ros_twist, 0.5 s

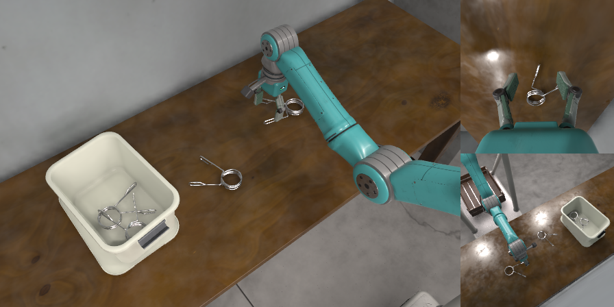R 1014 -8 73, 0 5 -100, 100 9 1, 72. Camera 431 550 961, 47 -34 -81, -59 -81 0

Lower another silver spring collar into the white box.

twist: {linear: {x: 0.000, y: -0.181, z: -0.045}, angular: {x: -0.07, y: 0.01, z: -0.39}}
gripper: {position: 0.072}
